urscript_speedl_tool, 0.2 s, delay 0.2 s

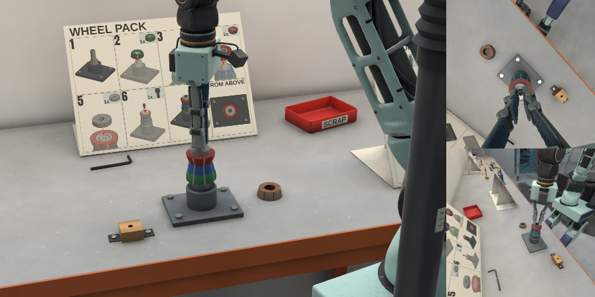R -48 575 1274, 0 100 1, -24 1 -97, 11. Camera 734, 0 43 90, 100 1 0

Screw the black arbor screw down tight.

speedl(in_tool([0.000, 0.000, 0.000, 0.00, 0.00, -0.12]), a=5)
rq_move(209)
